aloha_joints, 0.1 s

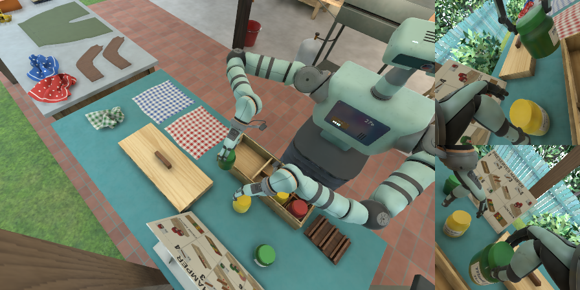R joints 43 85 -30 128 81 -79 76, 479 -289 968, 5 1 -100, 99 9 5, 48, tips 13 9 104, 18 69 105, 4 71 105. L joints 76 11 -54 77 67 -84 55, 534 -137 898, -1 0 -100, -75 66 1, 77, tips 13 6 104, 18 -85 105, 4 -84 105. Torso joints 218. Base. Camera 843 -75 1646, -45 -33 -83, -68 73 7
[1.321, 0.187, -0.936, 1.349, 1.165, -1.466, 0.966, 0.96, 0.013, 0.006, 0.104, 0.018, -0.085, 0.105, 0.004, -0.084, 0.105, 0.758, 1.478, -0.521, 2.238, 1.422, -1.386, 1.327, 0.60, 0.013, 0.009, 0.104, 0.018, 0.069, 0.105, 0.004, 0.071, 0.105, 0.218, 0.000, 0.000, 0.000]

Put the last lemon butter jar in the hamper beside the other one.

[1.320, 0.174, -0.939, 1.318, 1.148, -1.438, 0.945, 0.96, 0.013, 0.006, 0.104, 0.017, -0.084, 0.105, 0.004, -0.084, 0.105, 0.760, 1.479, -0.520, 2.239, 1.425, -1.388, 1.327, 0.41, 0.016, 0.049, 0.092, 0.017, 0.042, 0.099, 0.005, 0.056, 0.102, 0.219, 0.000, 0.000, 0.000]
